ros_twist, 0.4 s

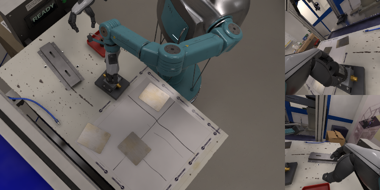R 529 -126 177, 9 46 -88, 98 -19 0, 56, tips 15 12 125, 21 82 126, 4 82 125. L 516 107 122, 0 1 -100, -32 -95 -1, 44, tips 16 -16 124, 22 -75 125, 4 -74 125. Base. Camera 732 593 1324, -23 -27 -94, -88 48 8

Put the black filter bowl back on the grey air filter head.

right_twist: {linear: {x: 0.000, y: 0.000, z: 0.000}, angular: {x: 0.00, y: 0.00, z: 0.00}}
right_gripper: {position: 0.056}
right_thumb: {thumb_x: 0.000, thumb_y: 0.000, thumb_z: 0.000}
right_index: {index_x: 0.000, index_y: 0.000, index_z: 0.000}
right_middle: {middle_x: 0.000, middle_y: 0.000, middle_z: 0.000}
left_twist: {linear: {x: 0.000, y: 0.000, z: -0.012}, angular: {x: 0.00, y: 0.00, z: 0.00}}
left_gripper: {position: 0.029}
left_thumb: {thumb_x: 0.000, thumb_y: 0.000, thumb_z: 0.000}
left_index: {index_x: 0.000, index_y: 0.000, index_z: 0.000}
left_middle: {middle_x: 0.000, middle_y: 0.000, middle_z: 0.000}
cmd_vel: {linear: {x: 0.000, y: 0.000}, angular: {z: 0.000}}
